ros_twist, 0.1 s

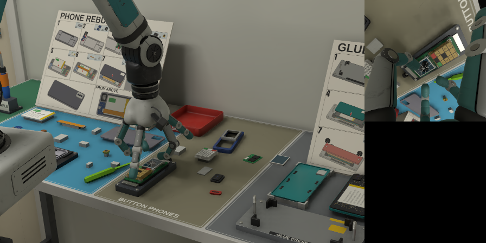R 429 -174 46, 0 0 -100, 20 98 0, 45, tips 0 -30 133, 113 -37 129, 18 24 132, -18 25 132, -112 -37 130. Base. Camera -682 -700 644, 86 34 -39, 35 -93 -4

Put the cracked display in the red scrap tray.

twist: {linear: {x: 0.000, y: 0.000, z: 0.000}, angular: {x: 0.00, y: 0.00, z: 0.00}}
gripper: {position: 0.045}
thumb: {thumb_x: 0.000, thumb_y: 0.000, thumb_z: 0.000}
index: {index_x: 0.000, index_y: 0.000, index_z: 0.000}
middle: {middle_x: 0.000, middle_y: 0.000, middle_z: 0.000}
ring: {ring_x: 0.000, ring_y: 0.000, ring_z: 0.000}
little: {little_x: 0.000, little_y: 0.000, little_z: 0.000}
cmd_vel: {linear: {x: 0.000, y: 0.000}, angular: {z: 0.00}}
